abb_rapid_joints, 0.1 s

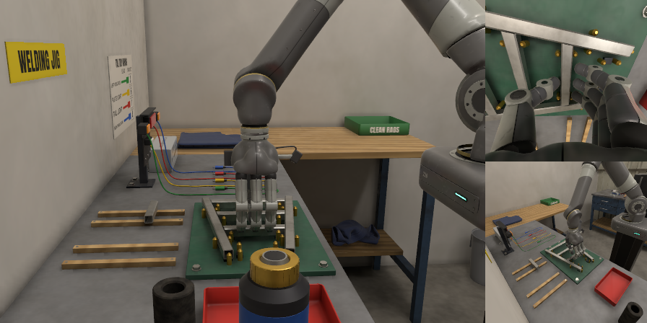R joints 58 36 41 121 -46 43 -95, 476 -161 58, 0 6 -100, 0 100 6, 24, tips 0 -24 176, 30 23 178, 0 23 178, -30 23 178. Torso joints 809. Base. Camera 548 740 417, -5 -97 -25, -100 5 0
MoveAbsJ [58.3,36.3,41.1,121.0,-45.5,42.6,-94.7], vmax, fine, tool0;
g_MoveTo 24.2;
Set_thumb [0.0,-24.3,175.8];
Set_index [30.3,23.3,178.0];
Set_middle [0.0,23.2,177.7];
Set_ring [-30.3,23.0,177.8];
Set_torso [809.1];
Set_base [0.0,0.0,0.0];

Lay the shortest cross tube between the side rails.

MoveAbsJ [59.0,34.1,41.8,120.4,-42.7,44.4,-92.2], vmax, fine, tool0;
g_MoveTo 44.7;
Set_thumb [0.0,-34.7,175.8];
Set_index [30.3,32.7,178.0];
Set_middle [0.0,32.9,177.7];
Set_ring [-30.3,32.8,177.8];
